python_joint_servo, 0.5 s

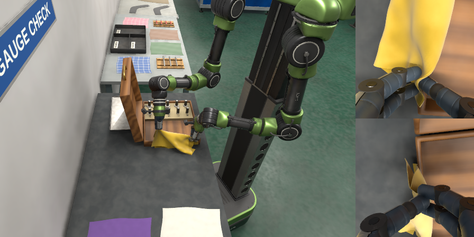R joints -11 1 108 34 -86 126, 479 -80 139, 0 1 -100, -35 -94 -1, 0, tips 0 9 140, 12 12 145, -12 12 145. L joints -36 -19 112 38 -74 97, 310 -16 60, 19 -8 -98, -35 -94 1, 0, tips 0 12 145, 12 0 146, -12 -1 146. Torso joints 781. Base. Camera 862 738 1015, -38 -64 -66, -89 45 7
right.servo_j([-0.193, 0.014, 1.883, 0.587, -1.494, 2.200])
right.gripper.move(0.000)
right.move_thumb(0.000, 0.009, 0.140)
right.move_index(0.012, 0.012, 0.145)
right.move_middle(-0.012, 0.012, 0.145)
left.servo_j([-0.627, -0.323, 1.954, 0.655, -1.286, 1.687])
left.gripper.move(0.000)
left.move_thumb(0.000, 0.012, 0.145)
left.move_index(0.012, 0.000, 0.146)
left.move_middle(-0.012, -0.001, 0.146)
torso.move(0.781)
base.move(0.000, 0.000, 0.000)

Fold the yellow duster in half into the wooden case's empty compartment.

right.servo_j([-0.203, 0.024, 1.892, 0.582, -1.504, 2.219])
right.move_thumb(0.000, 0.018, 0.134)
right.move_index(0.012, 0.001, 0.141)
right.move_middle(-0.012, 0.001, 0.141)
left.servo_j([-0.593, -0.282, 2.045, 0.659, -1.477, 1.797])
left.move_thumb(0.000, 0.003, 0.141)
left.move_index(0.012, 0.006, 0.143)
left.move_middle(-0.012, 0.005, 0.144)
